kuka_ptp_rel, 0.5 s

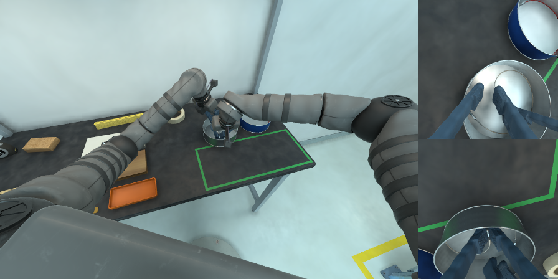R joints 89 10 -104 91 -129 75 -138, 557 83 24, 29 18 -94, -42 91 5, 3. L joints 49 24 -38 92 91 -116 -129, 624 117 48, 25 -29 -92, -50 -86 14, 18. Camera 94 18 562, 62 15 -77, 24 -97 0

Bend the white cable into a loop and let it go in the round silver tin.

R: GRIP(0.0)
L: PTP_REL {A1 1.29, A2 -1.40, A3 -0.55, A4 -1.81, A5 -0.39, A6 0.09, A7 -0.01}
